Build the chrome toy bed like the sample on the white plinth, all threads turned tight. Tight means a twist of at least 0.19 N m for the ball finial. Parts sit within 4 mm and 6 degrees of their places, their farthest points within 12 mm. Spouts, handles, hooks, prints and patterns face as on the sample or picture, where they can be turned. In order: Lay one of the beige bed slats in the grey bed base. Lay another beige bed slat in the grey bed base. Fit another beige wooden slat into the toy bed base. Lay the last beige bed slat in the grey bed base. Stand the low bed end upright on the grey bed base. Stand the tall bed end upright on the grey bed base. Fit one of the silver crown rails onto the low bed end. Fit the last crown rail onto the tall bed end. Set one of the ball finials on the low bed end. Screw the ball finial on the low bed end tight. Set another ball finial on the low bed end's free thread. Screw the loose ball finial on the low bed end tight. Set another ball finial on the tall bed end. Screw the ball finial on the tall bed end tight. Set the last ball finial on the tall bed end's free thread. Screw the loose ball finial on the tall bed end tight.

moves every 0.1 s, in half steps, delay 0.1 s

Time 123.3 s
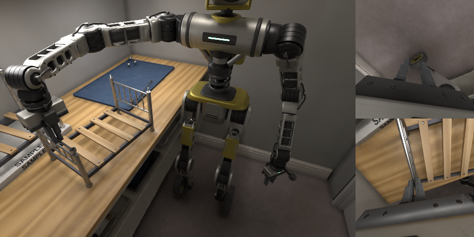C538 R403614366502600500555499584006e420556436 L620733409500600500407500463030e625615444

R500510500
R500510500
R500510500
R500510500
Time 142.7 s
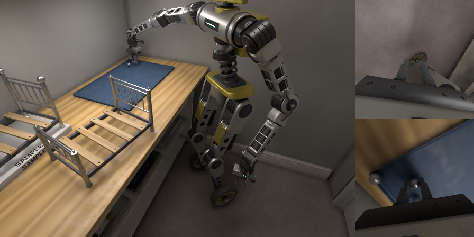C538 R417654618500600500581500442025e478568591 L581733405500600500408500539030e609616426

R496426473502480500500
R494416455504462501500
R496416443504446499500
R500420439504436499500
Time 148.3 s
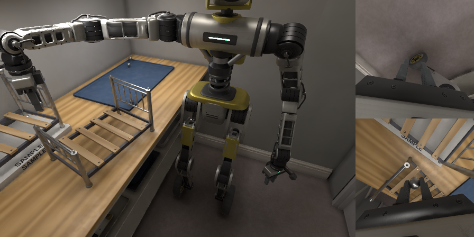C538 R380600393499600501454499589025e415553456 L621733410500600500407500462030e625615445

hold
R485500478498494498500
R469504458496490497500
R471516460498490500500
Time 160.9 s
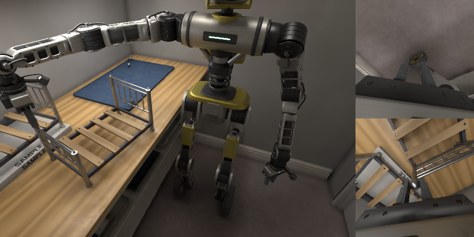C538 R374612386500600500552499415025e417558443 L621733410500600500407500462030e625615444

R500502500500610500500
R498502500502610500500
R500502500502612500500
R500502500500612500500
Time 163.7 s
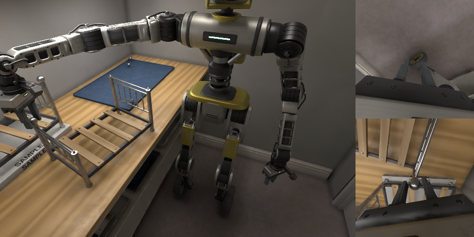C538 R374613386500600500503500400037e417558443 L621733410500600500407500462030e625615444

R500500500500464500500
R500500500500464500500
R498500500500460500500
R498500500500434500500
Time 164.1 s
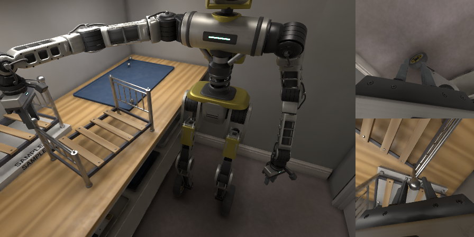C538 R374613386500600500530500405037e417558443 L621733410500600500407500462030e625615444

R500500500500410500500
R500500500500424500500
R500500500500450500500
R500500500500462500500
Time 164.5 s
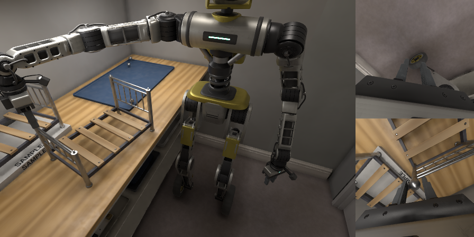C538 R374613385500600500575500434037e418558443 L621733410500600500407500462030e625615444

R500500500500464500500
R500500500500464500500
R500500500500458500500
R500500500500432500500
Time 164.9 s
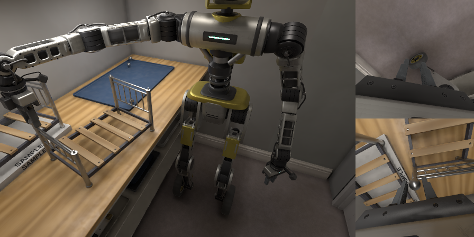C538 R374613385500600500591500458037e418558443 L621733410500600500407500462030e625615444

R500500500500412500500
R500500500500424500500
R500500500500448500500
R500498500500462500500
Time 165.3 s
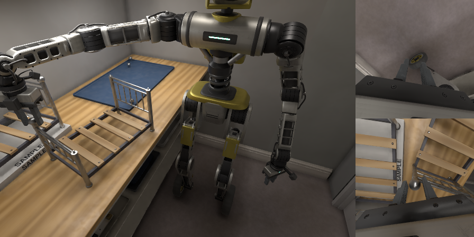C538 R374613385500600500599500511037e418558443 L621733410500600500407500462030e625615444

R500498500500464500500
R500500500500464500500
R500502500500464500500
R500500500500464500500
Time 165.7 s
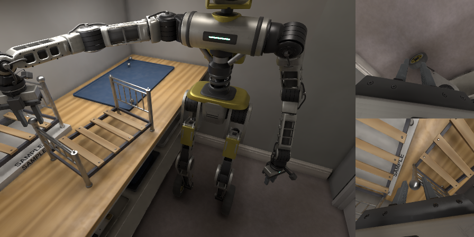C538 R374613385500600500592500538037e418558443 L621733410500600500407500462030e625615444

R500500500500464500500
R500500500500464500500
R500500500500464500500
R500500500500464500500
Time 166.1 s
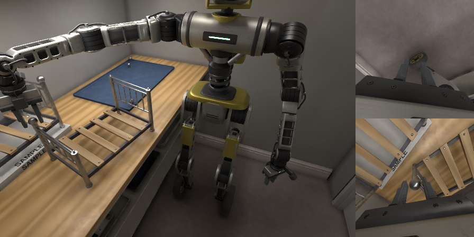C538 R374613385500600500578500562037e418558443 L621733410500600500407500462030e625615444

R500500500500460500500
R500500500500434500500
R500500500500410500500
R500500500500424500500
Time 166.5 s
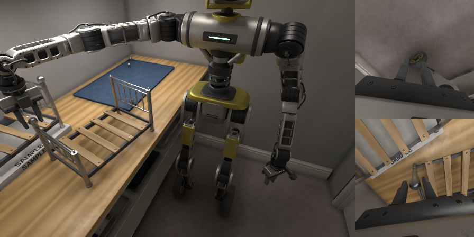C538 R374613385500600500545500589037e418558443 L621733410500600500407500462030e625615444

R500500500500450500500
R500500500500462500500
R500500500500464500500
R500500502500464500500
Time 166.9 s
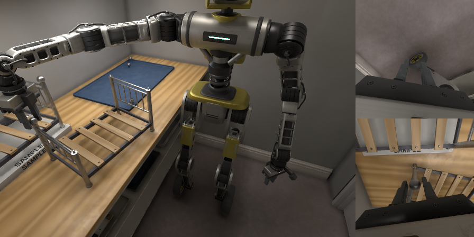C538 R374613385500600500507500600037e418558443 L621733410500600500407500462030e625615444

R500500502500458500500
R500500500500432500500
R500500498500414500481
R500500498500438500500
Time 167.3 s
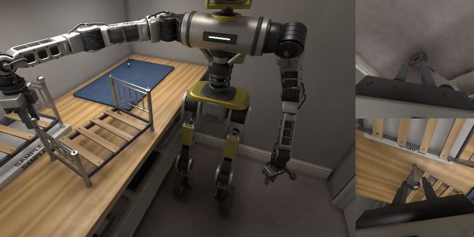C538 R374613386500600500465500594035e417558443 L621733410500600500407500462030e625615444

R500500500500482500500
R500500500500540500500
R500502500500586500500
R500502500500606500490
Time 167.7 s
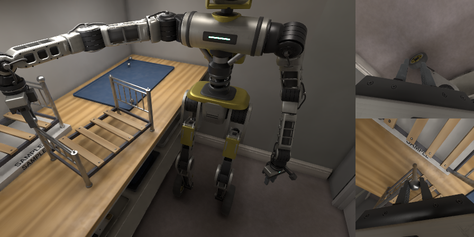C538 R374613386500600500468500595026e418558443 L621733410500600500407500462030e625615444

R500502500500610500500
R500502500500612500500
R500502500500612500500
R500502500500610500500
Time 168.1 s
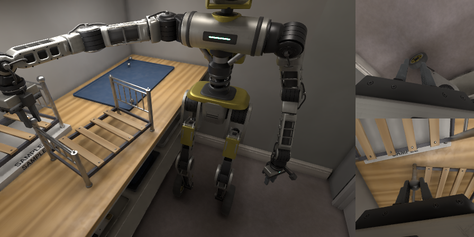C538 R374613386500600500549500587025e418558443 L621733410500600500407500462030e625615444

R500502500500604500500
R500502500500580500500
R500502500500552500500
R500502500500540500500
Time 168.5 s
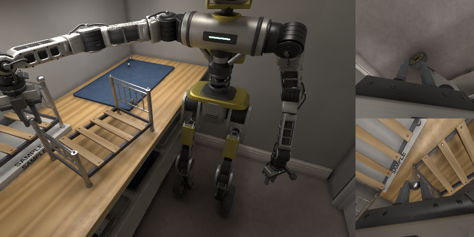C538 R374613386500600500593500538025e418558443 L621733410500600500407500462030e625615444

R500502500500536500500
R500502500500536500500
R500502500500536500500
R500502500500536500500
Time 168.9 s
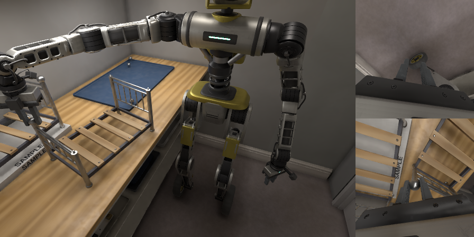C538 R374613386500600500599500510025e418559443 L621733410500600500407500462030e625615444

R498502500500536500500
R498502500500536500500
R500502500500536500500
R500502500500536500500
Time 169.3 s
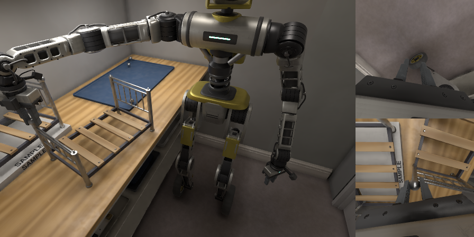C538 R374613386500600500599500483025e418559443 L621733410500600500407500462030e625615444

R500502500500542500500e500494502
R500502500500568500500
R498502500500590500500
R498502500500576500500
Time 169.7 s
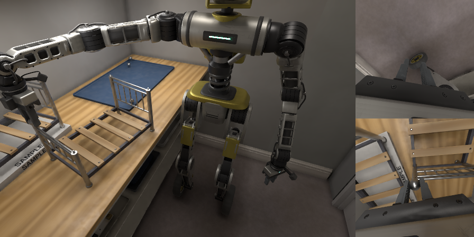C538 R374613386500600500582500443025e418558443 L621733410500600500407500462030e625615444

R500502500500552500500
R500502500500540500500
R498502500500536500500
R498502500500536500500
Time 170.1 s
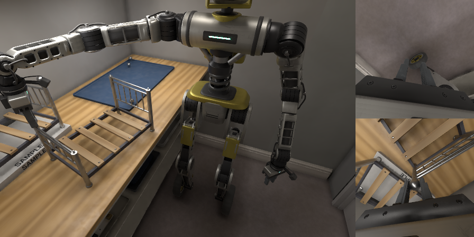C538 R374613386500600500553500415025e418558443 L621733410500600500407500462030e625615444

R500502500500542500500
R500502500500566500500
R500502500500588500500
R498502500500576500500
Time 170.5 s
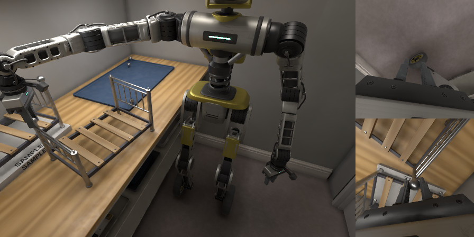C538 R374613386500600500513500401025e418558443 L621733410500600500407500462030e625615444

R498502500500552500500
R500502500500540500500
R500502500500538500500
R500502500500536500500
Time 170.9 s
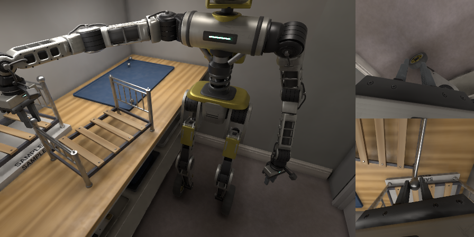C538 R374613386500600500473500404025e418559443 L621733410500600500407500462030e625615444

R500502500500536500500
R500502500500536500500
R500502500500536500500
R500502500500536500500
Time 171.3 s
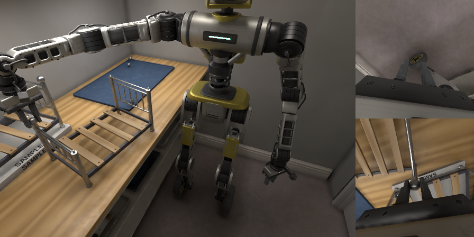C538 R374613386500600500448500415025e418559443 L621733410500600500407500462030e625615444

R500502500500536500500
R500502500500536500500
R500502500500540500500
R500502500500566500500
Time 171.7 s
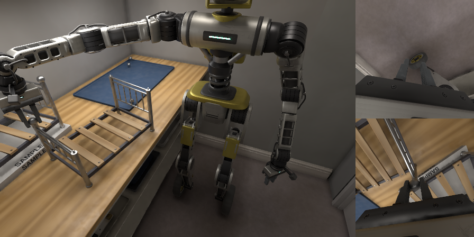C538 R374613386500600500426500433025e418559443 L621733410500600500407500462030e625615444

R500502500500596500500
R500502500500608500500
R500502500500602500500
R500502500500564500500
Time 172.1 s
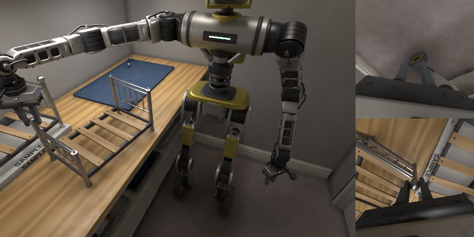C538 R374613386500600500400500496025e418559443 L621733410500600500407500462030e625615444

hold
hold
hold
R500502500500454500511
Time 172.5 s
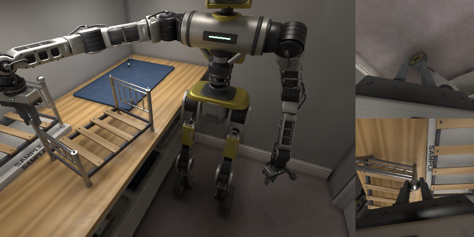C538 R374613386500600500401500515025e418559443 L621733410500600500407500462030e625615444

R500502500500408500500
R500502500502390500500
R500498500500390500500
R500498498500390500500
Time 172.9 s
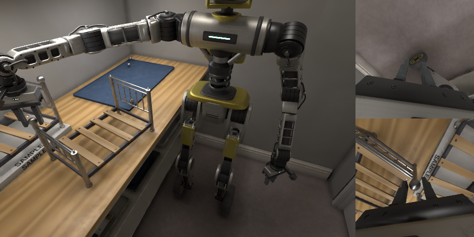C538 R374613386500600500412500452036e418559443 L621733410500600500407500462030e625615444

R500498500500390500500
R500500500500390500500
R500500500500390500500
R500500500500390500500
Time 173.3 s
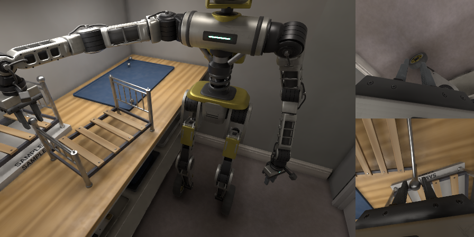C538 R374613386500600500476500403036e418559443 L621733410500600500407500462030e625615444

R500500500500390500500
R498500500500390500500
R498500500500390500500
R500500500500390500500
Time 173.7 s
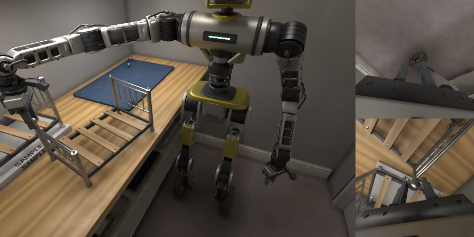C538 R374613386500600500556500417036e418559442 L621733410500600500407500462030e625615444

R502500500500390500500
R500500500500390500500
R500500500500396500500
R500500500500420500500
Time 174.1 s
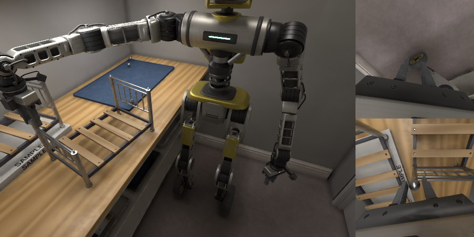C538 R374613386500600500599500485036e418558443 L621733410500600500407500462030e625615444

R500500500500448500500
R500500500500462500500
R500500500500464500500
R500500500500464500500
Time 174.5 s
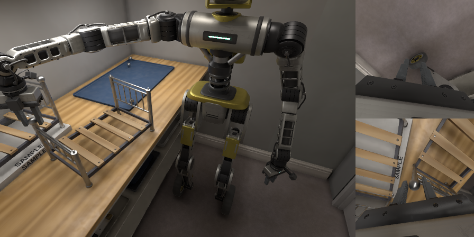C538 R374613386500600500597500525036e418558443 L621733410500600500407500462030e625615444

R500500500500458500500
R500500500500434500500
R500500500500406500500
R500500500500392500500
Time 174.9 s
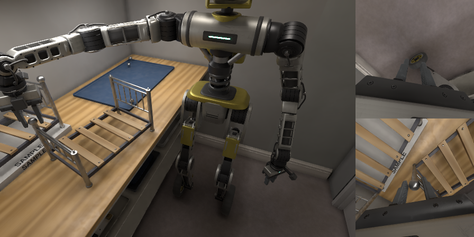C538 R374613386500600500577500563036e417558443 L621733410500600500407500462030e625615444

R500498500500390500500
R500498500500390500500
R500500500502390500500
R500500500502390500500
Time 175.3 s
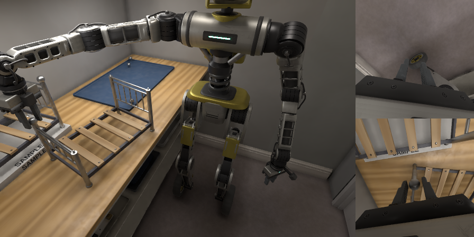C538 R374613386500600500505500600036e417558443 L621733410500600500407500462030e625615444

R500500498500398500482
R500500500500434500500
R500500500500482500500
R500502500500540500500
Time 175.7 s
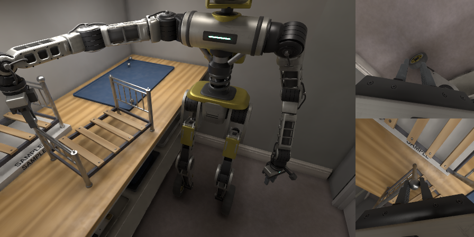C538 R374613386500600500448500585026e417558443 L621733410500600500407500462030e625615444

R500502500500586500500
R500502500500608500500
R500502500500612498490
R500502500500610498500
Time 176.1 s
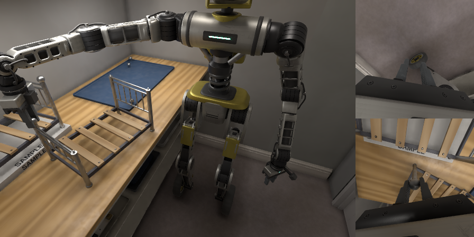C538 R374613385500600500509500600026e418558443 L621733410500600500407500462030e625615444

R500502500500610500500
R500502500498610500500
R500502502498610500500
R500502500500612500500e500492502
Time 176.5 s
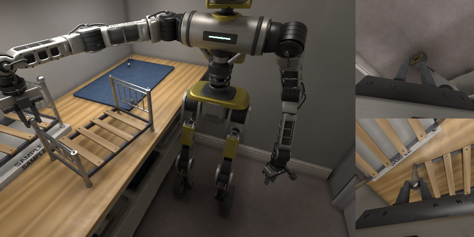C538 R374613386500600500580500561025e418559443 L621733410500600500407500462030e625615444

R500502500500612500500
R500502500500610500500
R500502500500610500500
R500502500500610500500
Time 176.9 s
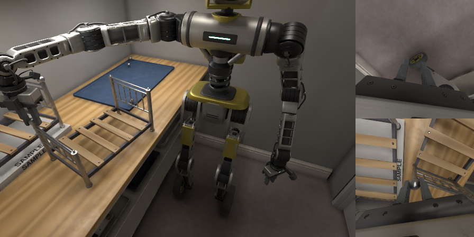C538 R374613386500600500598500481025e417558443 L621733410500600500407500462030e625615444

R500502500500610500500
R500502500500610500500
R500502500500610500500
R500502500500612500500
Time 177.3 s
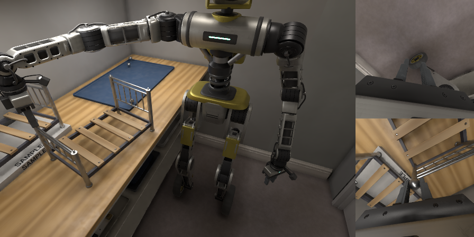C538 R374613386500600500552500415025e417558443 L621733410500600500407500462030e625615444

R500502500500612500500
R500502500500610500500
R500502498502610500500
R500502498502610500500
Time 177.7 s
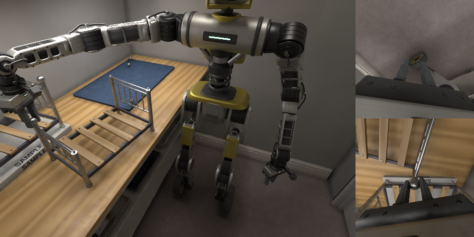C538 R374613386500600499472500404025e418558443 L621733410500600500407500462030e625615444

R500502500500610502500
R500502500500610502500
R500502500502610500500
R500502498502610500500
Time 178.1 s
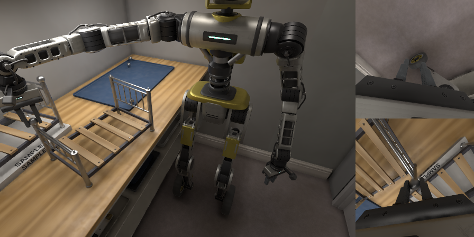C538 R374613386500600500410500456025e418559443 L621733410500600500407500462030e625615444

R500502500500604500500
R500502500500566500500
hold
hold
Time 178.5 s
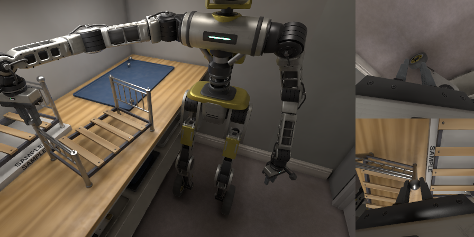C538 R374613386500600500401500514025e418559443 L621733410500600500407500462030e625615444

hold
R500502500500454500512
R500502500500408500500
R500502500500390500500
